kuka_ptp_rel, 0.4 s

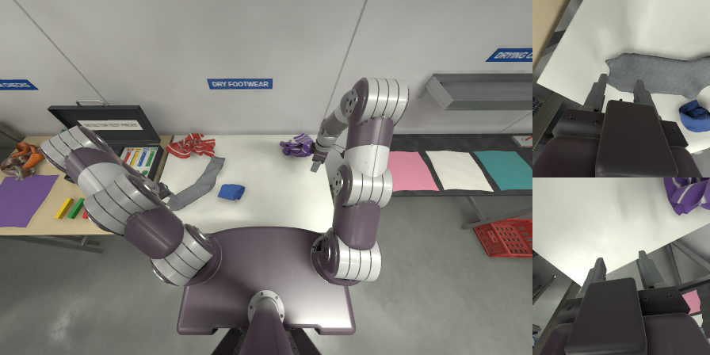R joints 5 50 -12 113 0 28 -75, 470 -226 1013, 1 0 -100, 94 -35 1, 60. L joints 49 47 22 96 19 17 -31, 326 457 909, 6 -8 -100, 58 -81 10, 50. Torso joints 829. Base. Head 0 60. Camera 9 2 1687, 50 0 -87, 0 -100 0

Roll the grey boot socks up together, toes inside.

L: PTP_REL {A1 -0.50, A2 3.42, A3 0.19, A4 -2.56, A5 -0.37, A6 -0.70, A7 0.71}
L: GRIP(56.0)
